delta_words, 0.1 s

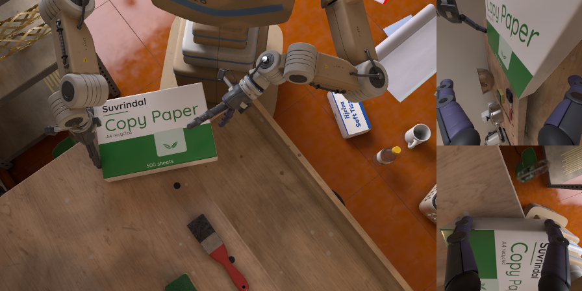R -327 1122 293, -3 100 -1, -19 0 98, 126, tips 0 -75 146, 0 74 147. L -39 1084 307, -73 45 -52, 36 89 28, 126, tips 0 102 126, 0 -102 129. Camera 1323, 0 97 23, 100 0 0

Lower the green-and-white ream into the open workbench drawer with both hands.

R right 0 tipaway 0t500500499i500500500 L left 3 down 2t500501500i500500500
